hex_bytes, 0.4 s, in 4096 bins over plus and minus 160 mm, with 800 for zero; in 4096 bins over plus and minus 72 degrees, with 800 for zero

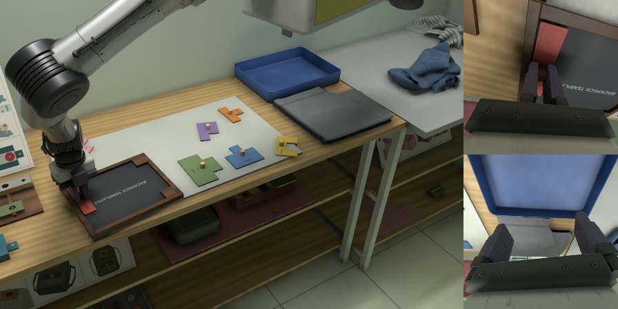R 226 615 1527, 0 100 0, 71 0 70, 94. L -376 788 880, 0 100 1, 77 0 64, 12. Base. Camera 826, 0 60 80, 100 -1 0

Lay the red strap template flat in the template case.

80080080080080080000080C7FD820800800800FFF800800800
